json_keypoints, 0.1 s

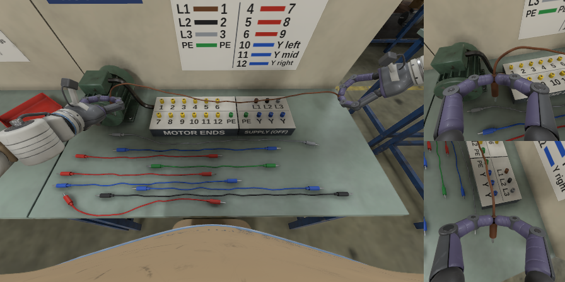R 479 -383 204, 30 57 -77, 95 -28 16, 2, tips 0 -10 130, 0 8 131. L 469 296 210, 91 -12 -40, -14 -99 -3, 2, tips 0 9 130, 0 -9 131. Base. Head 0 57. Camera 89 -1 565, 54 0 -84, 0 -100 0
{"right": {"points": [443.2, -450.6, 295.9, 468.3, -379.5, 201.9, 489.0, -385.6, 205.3], "thumb": [0.0, -10.2, 130.1], "index": [0.0, 8.3, 130.6]}, "left": {"points": [360.2, 310.0, 258.0, 467.6, 285.1, 209.5, 470.8, 306.5, 210.3], "thumb": [0.0, 9.2, 129.9], "index": [0.0, -9.0, 131.4]}, "base": [0.0, 0.0, 0.000], "head": [-0.001, 0.999]}

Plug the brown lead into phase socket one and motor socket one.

{"right": {"points": [465.4, -456.3, 301.5, 495.7, -380.7, 212.7, 514.3, -387.7, 215.4], "thumb": [0.0, -4.0, 125.9], "index": [0.0, -1.1, 124.3]}, "left": {"points": [381.3, 287.9, 262.0, 493.0, 276.8, 218.3, 493.4, 296.8, 218.9], "thumb": [0.0, -4.5, 119.4], "index": [0.0, 13.2, 114.2]}, "base": [0.2, 0.0, 0.000]}
